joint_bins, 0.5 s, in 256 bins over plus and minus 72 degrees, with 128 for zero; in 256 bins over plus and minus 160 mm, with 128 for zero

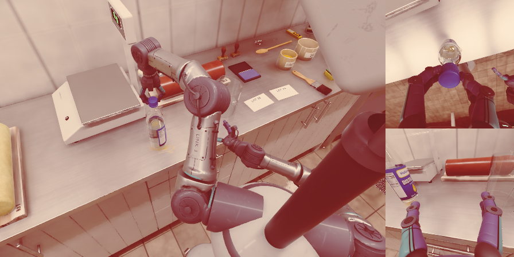R joints 59 3 99 97 1 39 -31, 350 188 108, 55 82 -18, 83 -56 0, 83, tips 0 -50 96, 8 49 97, -8 49 97. L joints 139 -1 -69 77 -142 88 -132, 294 398 246, 0 0 -100, 39 -92 0, 22, tips 0 17 95, 8 -15 96, -8 -17 97. Torso joints 360. Camera -197 140 759, 62 15 -77, 28 -96 4

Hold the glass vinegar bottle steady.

128 128 128 128 128 128 128 255 128 128 128 128 128 128 128 128 128 129 114 142 128 130 129 116 22 128 128 128 128 128 128 128 128 128 128
